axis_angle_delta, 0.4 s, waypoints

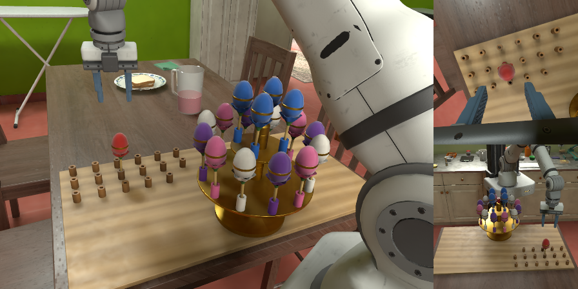R 708 -90 249, 8 -6 -99, -57 -82 0, 52. Base. Camera 77 297 535, 55 -68 -49, -75 -66 7

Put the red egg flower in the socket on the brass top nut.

position: 0.1 0.1 -13.3; rotation: 0.84 -0.54 -0.08 0.5
base: 0.0 0.0 0.0
